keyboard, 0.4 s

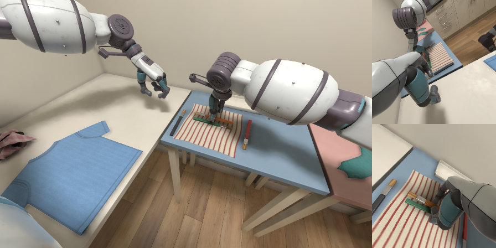R 124 419 471, -9 97 -21, 44 23 87, 1, tips 24 41 133, 27 71 136, 9 56 79. L -131 331 514, 0 100 0, -95 0 32, 16, tips 24 -33 133, 26 -84 135, 9 -54 93. Base. Camera 442, 0 69 72, 100 0 0

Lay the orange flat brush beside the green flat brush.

R> d1 f8 s1 q4 x1
